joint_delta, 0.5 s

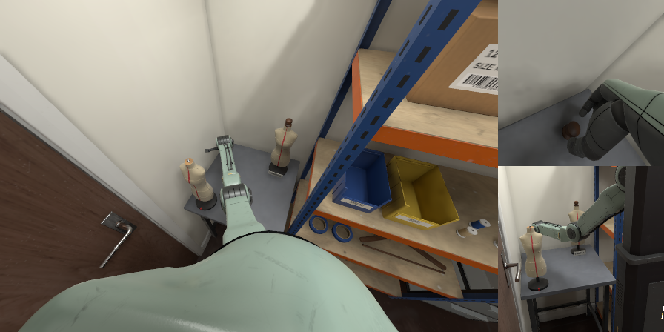R joints -34 42 47 -5 -52 8, 710 428 51, -1 0 -100, 89 46 -1, 30, tips 19 22 148, 20 90 150, 8 52 90, -13 49 80. Torso joints 613. Base. Head 21 52. Camera 100 27 866, 57 22 -79, 36 -93 0

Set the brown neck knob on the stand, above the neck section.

R500509446496547505501t500500500i500500500m500500500r500500500 B500500500
